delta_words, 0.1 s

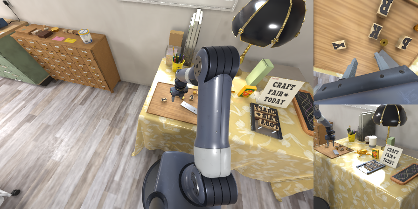R 145 683 506, 0 100 1, 94 0 35, 54. Base. Camera 751, 0 83 56, 100 0 0

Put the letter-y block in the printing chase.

R left 52 away 15 cw 5 B500500500
